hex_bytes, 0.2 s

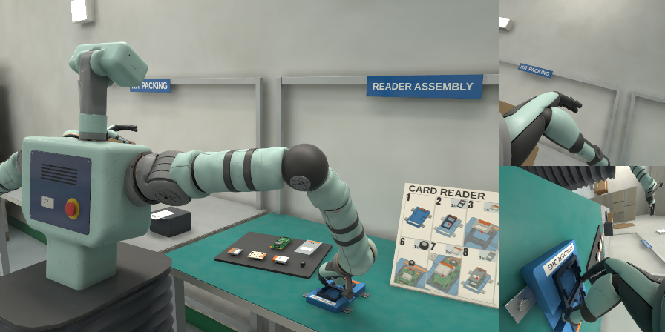R 226 539 1029, 36 82 45, -76 -2 65, 35, tips 13 6 105, 13 70 105, 5 38 53. L -429 192 1520, 97 23 11, 0 44 -90, 81, tips 13 10 103, 18 -89 104, 3 -89 105. Base. Camera 566, 0 20 98, 100 1 0

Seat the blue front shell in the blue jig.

8028058098368167DCC08800800800800800800800800800800800800800800800000800800800800800800800800800800800800
